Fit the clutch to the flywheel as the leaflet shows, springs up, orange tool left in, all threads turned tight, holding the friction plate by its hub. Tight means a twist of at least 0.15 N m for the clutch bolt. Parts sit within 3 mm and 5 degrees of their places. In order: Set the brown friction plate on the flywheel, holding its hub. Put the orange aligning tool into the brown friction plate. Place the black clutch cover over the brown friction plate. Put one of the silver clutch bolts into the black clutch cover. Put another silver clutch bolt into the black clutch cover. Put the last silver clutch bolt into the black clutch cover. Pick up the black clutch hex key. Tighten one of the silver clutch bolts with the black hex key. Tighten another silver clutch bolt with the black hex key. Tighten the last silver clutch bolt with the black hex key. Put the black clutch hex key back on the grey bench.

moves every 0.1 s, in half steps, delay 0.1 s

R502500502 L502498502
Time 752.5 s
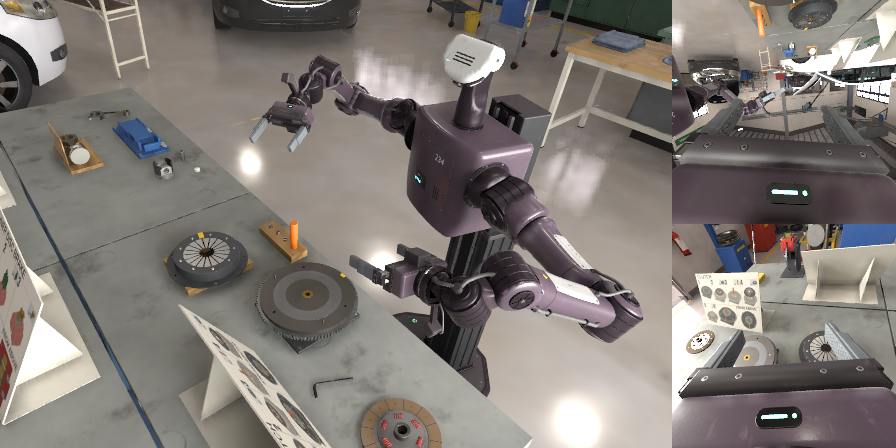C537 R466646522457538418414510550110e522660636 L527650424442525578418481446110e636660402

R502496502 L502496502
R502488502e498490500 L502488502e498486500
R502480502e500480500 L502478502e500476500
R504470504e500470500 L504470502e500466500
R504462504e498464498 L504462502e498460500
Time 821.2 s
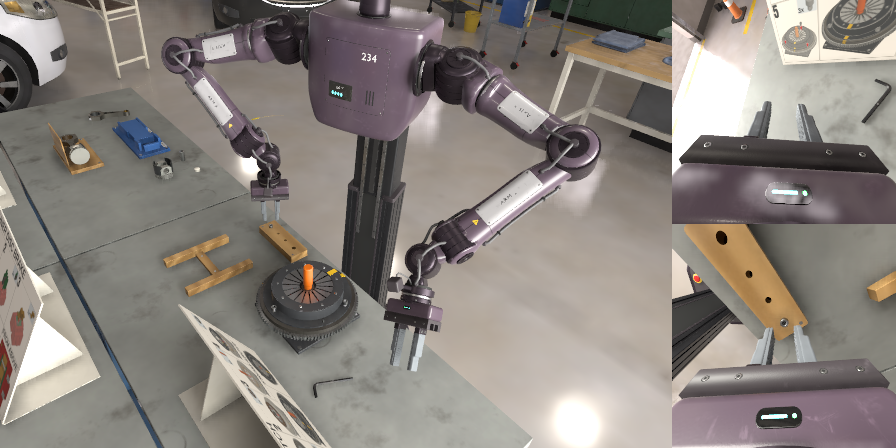C537 R461725548500600500401500484026e403611578 L544700396482567428434546559034e623608458

R500504500
R500510500
R500518500
R500522502
R500522502
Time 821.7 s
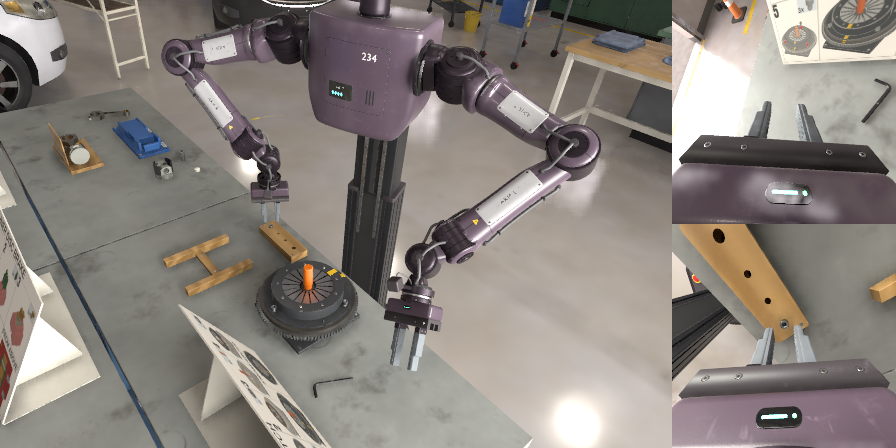C537 R461727548500600500401500484026e403612576 L545700396482567428434546559034e623608458

R502518502
R500512502
R500506502
hold
hold
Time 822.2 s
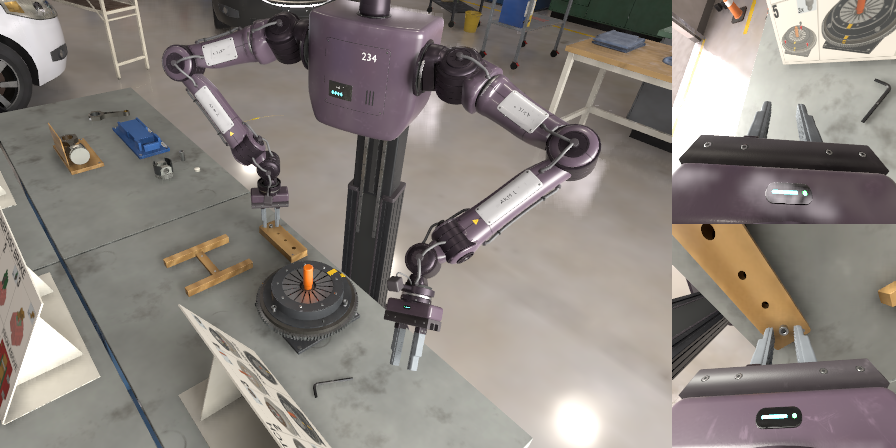C537 R461731548500600500401500484026e403615574 L545700396482567428434546559034e623608458

R500500502498500500474
hold
hold
hold
hold
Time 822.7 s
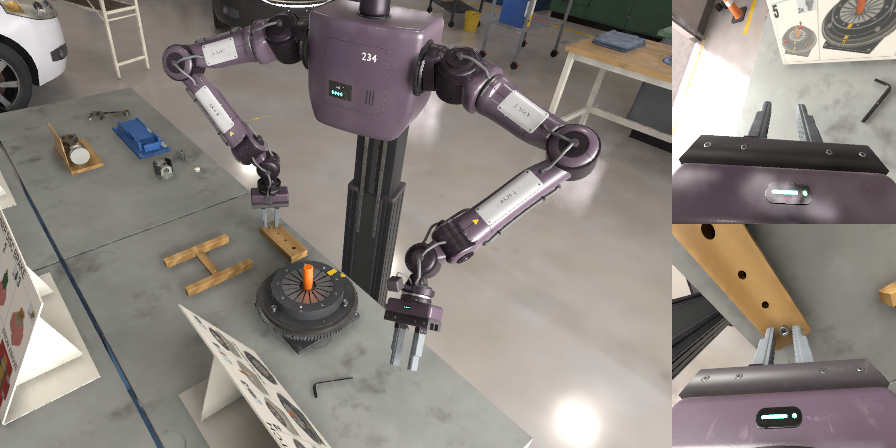C537 R461731548500600500401500484023e403614575 L545700396482567428434546559034e623608458

hold
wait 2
R500490502 L489508507508504495500
R502478500 L477520514519508488500
R505464492 L460532525530514480500
R509454485 L447544534540520475500
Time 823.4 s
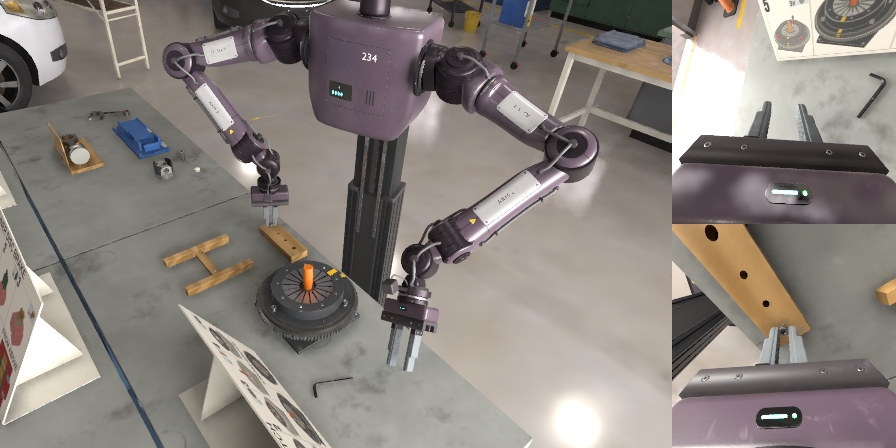C537 R461729548500600500401500484012e403613576 L542702397483572433438545564034e620609456

R519446467 L439550537549524472500
R530442448 L436554541555528472500e384524448
R538452435 L436552545556530475500
R542466427 L438548543554528478500
R547480422 L453534536543522486500
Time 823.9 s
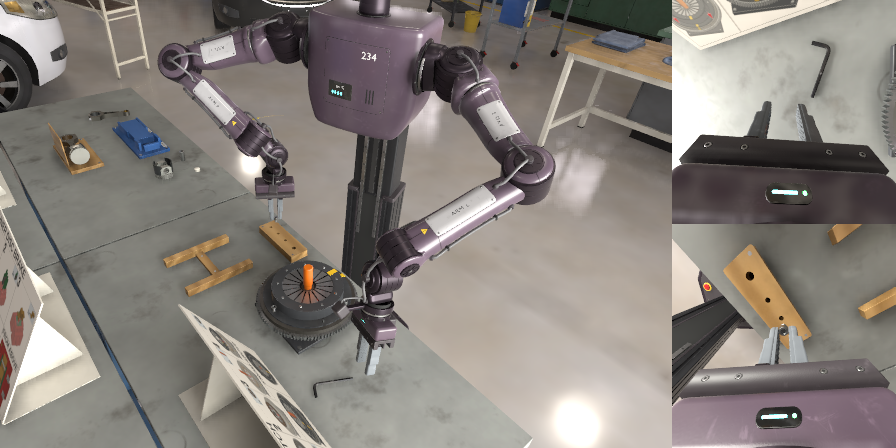C537 R467715536501600499401501484012e403614565 L526717407493597475466521592034e594615445

R551490418 L470518526529516492500
R553492418e548524388 L487508515514508495500
R555492418e550500384
R553494418e552474382 L502498502500500500500
R549496418e554474402
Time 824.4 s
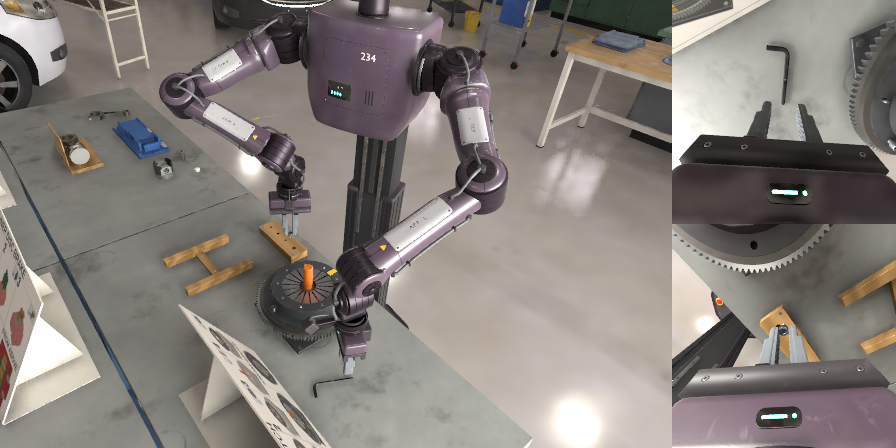C537 R479712515500600500401500484012e413621533 L518722413500600500479500598034e577619443

R538500427500500500500
R527506444
R515512461
R506516472 L500498504
R503516484
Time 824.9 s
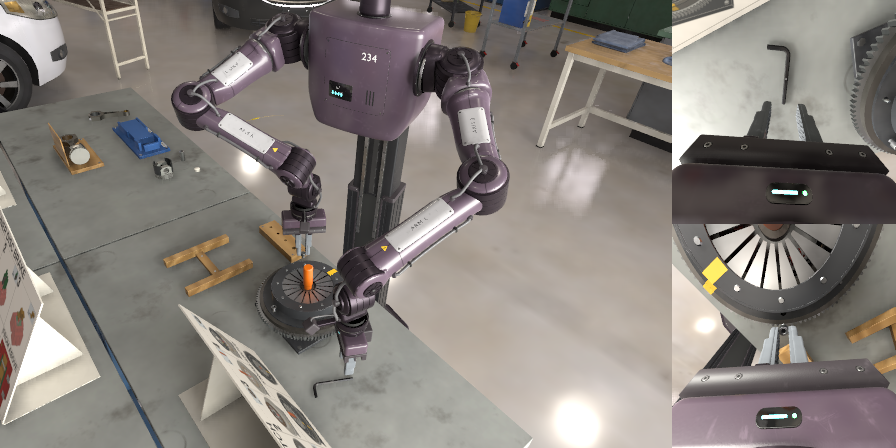C537 R489713494500600500401500484012e424619516 L518722413500600500479500598034e577619443

R500512496
R500506502
R500502502
hold
hold
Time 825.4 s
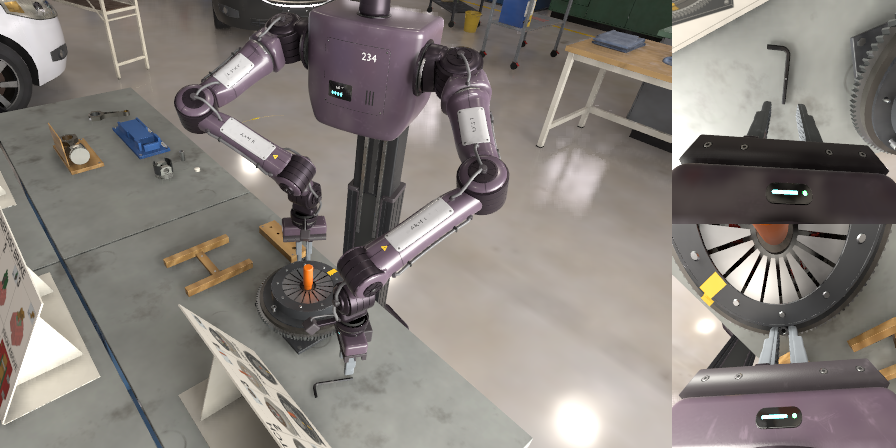C537 R489716491500600500401500484012e425620516 L518723413500600500479500598034e577619443

hold
R500500502
R500504502
R498506504
R498506504
R500506502
R500506502
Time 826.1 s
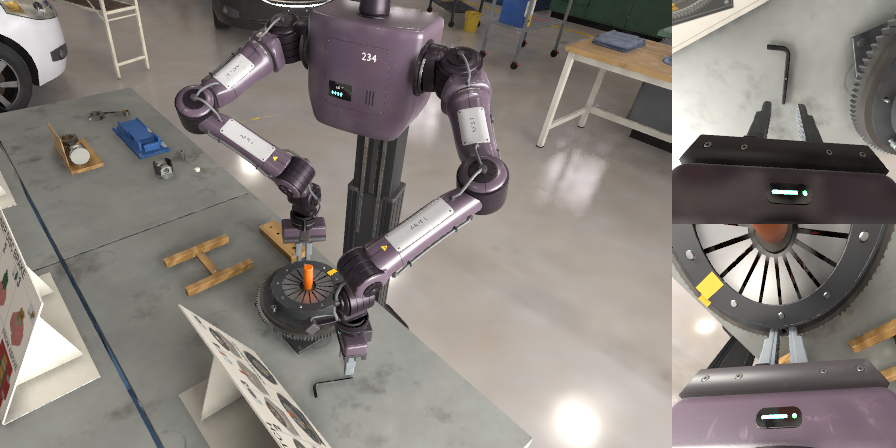C537 R489717491500600500401500484012e425621516 L518723413500600500479500598034e577619443

R500506502
hold
R500504502
hold
hold
R500500502
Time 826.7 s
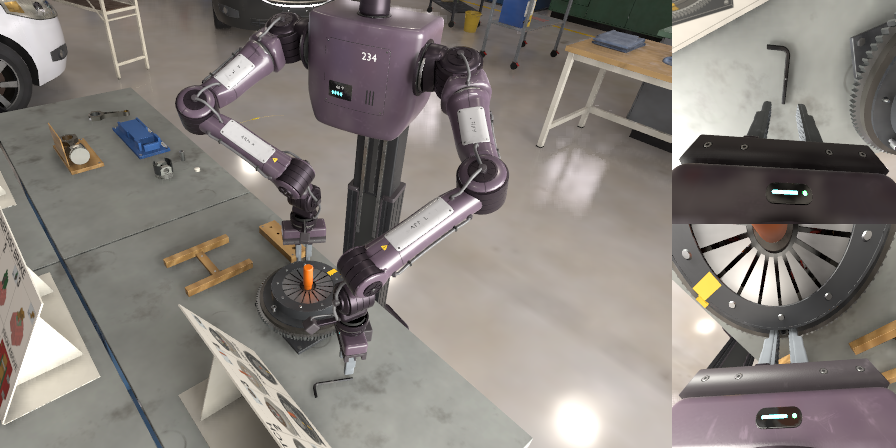C537 R489718491500600500401500484012e425621516 L518723413500600500479500598034e577619443

hold
hold
hold
R500498502
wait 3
R500500502500500500514
hold
R500502502
hold
hold
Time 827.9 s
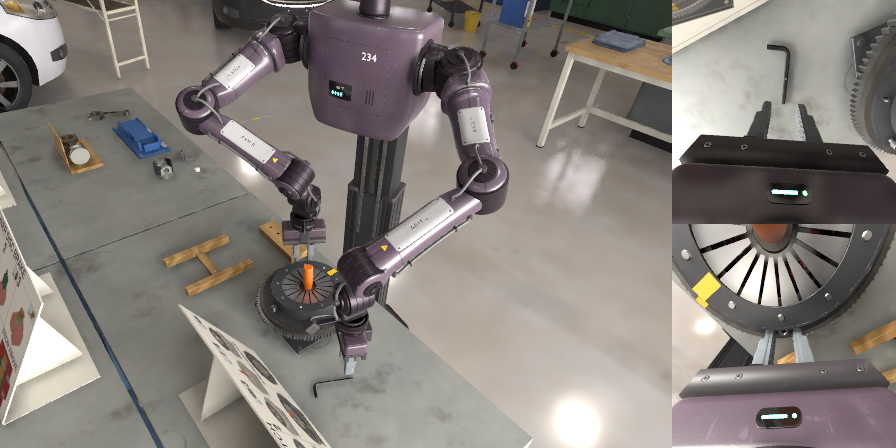C537 R489718491500600500401500484023e426621516 L518722413500600500479500598034e577619443

R500490504
R500478504
R500462502
R500448500e493460485 L500498502500500500496
R502432498498502498500e489444483 L500504502
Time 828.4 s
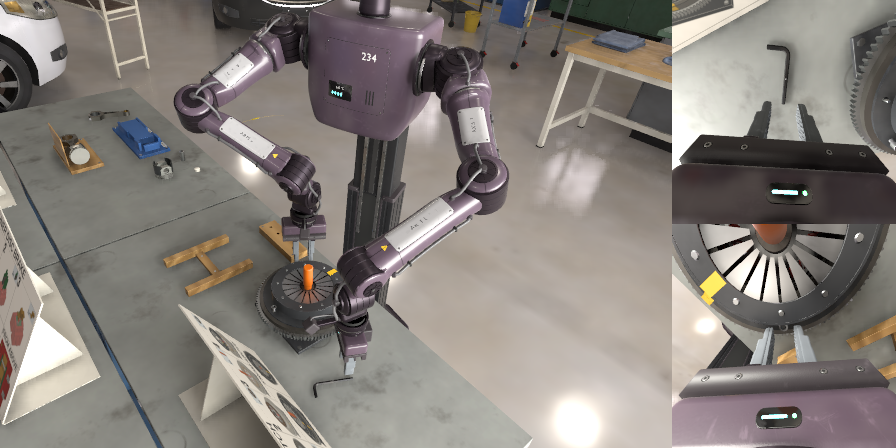C537 R489714491500600500401500484026e425619516 L518723413500600500479500598034e577619443

R509424493497508492500e476452500 L500512502
R518424479492520477500e459470529 L500522504
R527428464487530463500e447484554 L498530504
R534430455486536455500 L498534504
R536428453486536449500 L498532504
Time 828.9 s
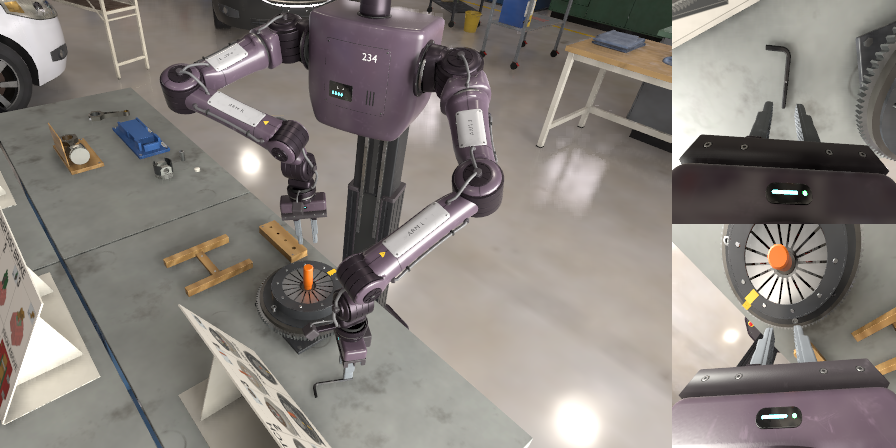C537 R493694486516598492401516498026e416609520 L518728413500600500479500598030e574621444

R536426451490536447500 L500528502
R534426451492534447500 L500524502
R534428453496530448500 L500520502
R532434459498526452500 L502516502500502500500
R523452470499520464500 L502510502
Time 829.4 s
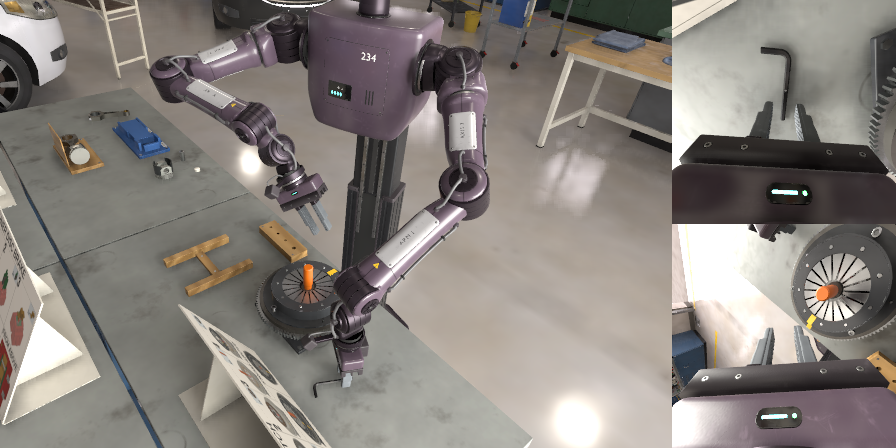C537 R503674472554579472424561525026e407611538 L517736413500600500479500598030e570625446

R513470483500510476500 L502504502500500500470
R507486493499504488500 L502502502
hold
hold
hold
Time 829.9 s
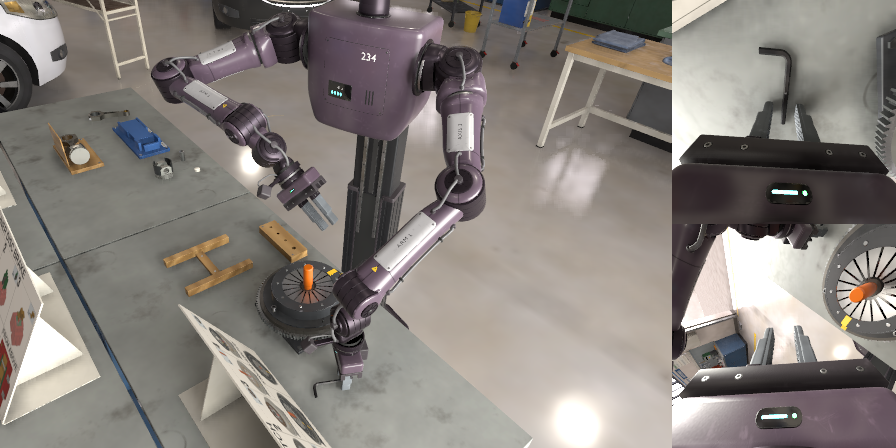C537 R506667467566567465441574531026e406614543 L517738413500600500480500598029e569626446

hold
hold
hold
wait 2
L502488502
L502476502
